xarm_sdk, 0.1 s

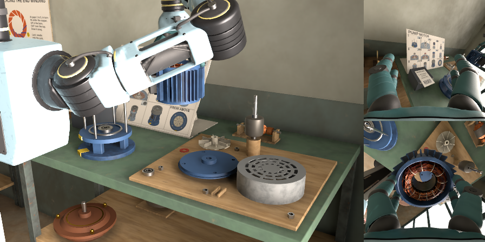R 417 -225 288, 4 -5 -100, 68 -73 6, 103, tips 19 -58 132, 19 61 131, -19 61 131, -19 -58 132. L 413 364 264, 80 -60 -7, -55 -77 31, 112, tips 19 66 131, 19 -66 131, -19 -66 131, -19 66 131. Base. Camera -441 -784 472, 80 51 -32, 54 -84 -1
right.set_servo_cartesian([417.3, -224.6, 288.2, 176.4, 0.3, 43.1])
right.set_gripper_position(786)
right.move_thumb(19.1, -58.3, 131.6)
right.move_index(18.6, 61.2, 131.1)
right.move_middle(-18.6, 60.9, 131.2)
right.move_ring(-18.6, -58.4, 132.0)
left.set_servo_cartesian([412.8, 364.2, 263.9, 103.1, -71.2, 40.6])
left.set_gripper_position(850)
left.move_thumb(18.6, 66.1, 131.0)
left.move_index(18.6, -66.2, 131.0)
left.move_middle(-18.6, -66.2, 131.0)
left.move_ring(-18.6, 66.2, 131.0)
base.move(0.0, 0.0, 0.0)

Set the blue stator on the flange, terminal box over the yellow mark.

right.set_servo_cartesian([411.2, -177.5, 299.0, 176.6, -0.2, 46.4])
right.set_gripper_position(675)
right.move_thumb(18.5, -23.4, 132.3)
right.move_index(18.6, 4.0, 126.8)
right.move_middle(-18.6, 4.8, 127.9)
right.move_ring(-18.6, -4.9, 128.1)
left.set_servo_cartesian([411.6, 365.1, 264.0, 102.7, -71.2, 41.0])
base.move(0.0, -0.1, 0.0)
